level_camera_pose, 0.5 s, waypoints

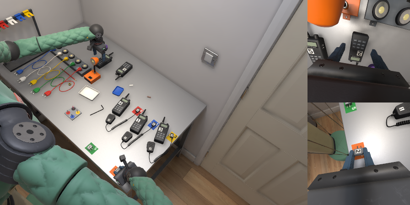R -77 1206 449, -44 79 42, 67 -2 74, 27. L -273 1174 1235, -1 100 0, -75 0 66, 78. Base. Camera 1256, 7 80 59, 100 -9 0
R481801362456579542567498574027 L432793559499600500425500566078 B500500500

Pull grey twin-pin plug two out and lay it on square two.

R481809361453577542567500575042 L432794559500600500425500566078
